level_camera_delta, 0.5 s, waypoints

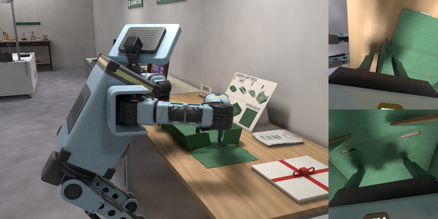R 216 588 1485, -4 99 14, -95 0 -31, 110. L -8 561 1698, 0 100 0, 94 0 33, 50. Base. Camera 1404, 0 27 96, 100 1 0

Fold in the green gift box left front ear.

R500516500499500500500 L514500508500500500500 B500500500
